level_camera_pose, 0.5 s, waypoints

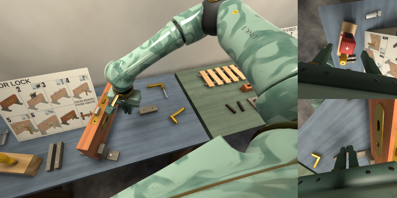R -87 480 301, -1 100 1, -99 -1 17, 8. L -631 419 128, 0 100 1, 8 -1 100, 75. Base. Camera 672, 0 80 60, 100 0 0
R478620325499600501401499517008 L342605282500600501508499600075 B500500500

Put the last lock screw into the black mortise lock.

R458603308500600501401500517000
